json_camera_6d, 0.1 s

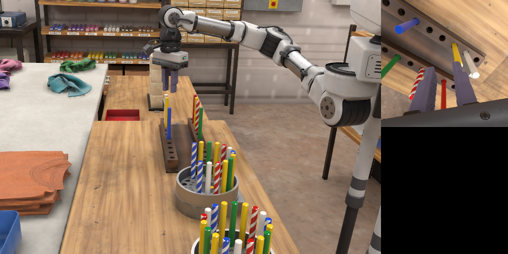R -68 -127 1315, -4 93 37, -80 -25 55, 22. Base. Camera 555, 4 -93 -37
{"arm": {"position": [-0.068, -0.127, 1.315], "rotation": [-0.600, 0.280, -0.750, -0.799, -0.251, 0.546], "gripper": 0.022}, "base": [0.000, 0.000, 0.000]}

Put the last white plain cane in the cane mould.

{"arm": {"position": [-0.078, -0.135, 1.358], "rotation": [-0.571, 0.288, -0.769, -0.820, -0.248, 0.516], "gripper": 0.023}, "base": [0.000, 0.000, 0.000]}
